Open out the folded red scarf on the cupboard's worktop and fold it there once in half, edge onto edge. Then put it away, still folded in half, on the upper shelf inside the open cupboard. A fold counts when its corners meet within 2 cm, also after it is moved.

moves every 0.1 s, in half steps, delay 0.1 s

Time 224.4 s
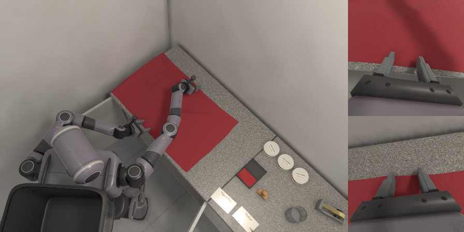C567 R527905478553566553571500430056e485859379 L449907407558568545562500421055e348853394

R500516500 L500510500
R500518500 L500508500
R500518500498500500497 L500510502
R500520498 L500512502500500502497
R500520498498500502500 L500512502498498502496
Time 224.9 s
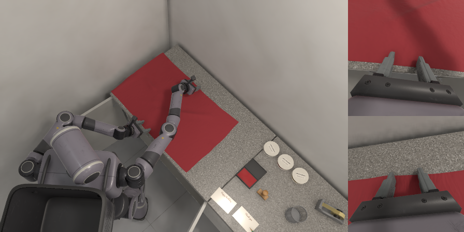C567 R527906478554565554571500430056e484860379 L448908407558567546562500421055e348854393

L500512502498498502508
hold
hold
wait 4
R500520498496498501500 L502514502
L502516502498498502500
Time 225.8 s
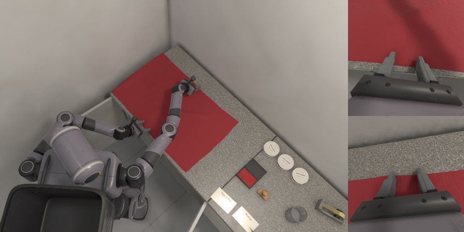C567 R527906479553565555571501430053e484860379 L448908407558567546562501422053e348854393

R503522496
hold
hold
hold
R501522496497500504500
hold
